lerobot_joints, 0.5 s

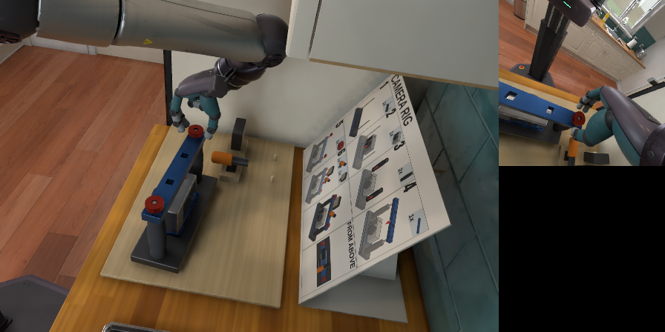R joints -7 72 52 54 -22 96 -129, 500 292 167, 0 1 -100, -100 9 0, 38, tips 14 20 124, 24 73 126, 6 73 125, -10 40 66, -21 39 59. Torso joints 865. Camera 753 -267 643, -18 72 -68, 94 33 10
{"j1.pos": -7.1, "j2.pos": 72.2, "j3.pos": 52.1, "j4.pos": 53.6, "j5.pos": -22.2, "j6.pos": 95.7, "j7.pos": -129.2, "grip.pos": 40, "thumb_x.pos": 14.4, "thumb_y.pos": 19.7, "thumb_z.pos": 124.4, "index_x.pos": 24.2, "index_y.pos": 72.7, "index_z.pos": 125.7, "middle_x.pos": 6.2, "middle_y.pos": 73.4, "middle_z.pos": 124.8, "ring_x.pos": -9.8, "ring_y.pos": 40.1, "ring_z.pos": 65.7, "little_x.pos": -21.1, "little_y.pos": 39.4, "little_z.pos": 59.4, "t1.pos": 865.3}

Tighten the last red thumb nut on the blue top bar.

{"j1.pos": -7.3, "j2.pos": 72.3, "j3.pos": 52.0, "j4.pos": 53.4, "j5.pos": -22.2, "j6.pos": 95.9, "j7.pos": -129.1, "grip.pos": 26, "thumb_x.pos": 15.4, "thumb_y.pos": 25.7, "thumb_z.pos": 124.4, "index_x.pos": 24.2, "index_y.pos": 66.7, "index_z.pos": 125.7, "middle_x.pos": 6.2, "middle_y.pos": 65.5, "middle_z.pos": 125.5, "ring_x.pos": -9.9, "ring_y.pos": 40.2, "ring_z.pos": 65.3, "little_x.pos": -21.6, "little_y.pos": 39.4, "little_z.pos": 59.5, "t1.pos": 865.3}
